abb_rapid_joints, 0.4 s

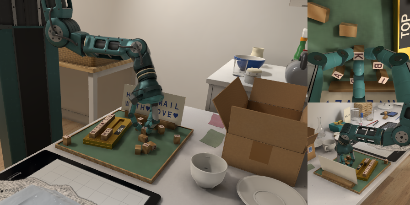R joints -27 3 87 -30 -62 -130, 431 125 35, 0 0 -100, -96 27 0, 13, tips 0 -17 152, 15 9 152, -8 5 149. Torso joints 753. Base. Camera 923 -443 399, -60 72 -35, 75 65 8
MoveAbsJ [-27.2,3.4,87.1,-29.7,-62.2,-129.7], vmax, fine, tool0;
g_MoveTo 12.8;
Set_thumb [0.0,-17.2,152.1];
Set_index [15.2,8.8,151.9];
Set_middle [-8.0,4.6,148.8];
Set_torso [752.8];
Set_base [0.0,0.0,0.0];

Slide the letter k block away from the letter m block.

MoveAbsJ [-27.3,3.5,87.0,-30.0,-62.5,-129.1], vmax, fine, tool0;
g_MoveTo 16.6;
Set_thumb [0.0,-19.9,152.2];
Set_index [16.7,10.1,151.4];
Set_middle [-9.9,5.6,148.8];
Set_base [-0.2,0.0,0.0];
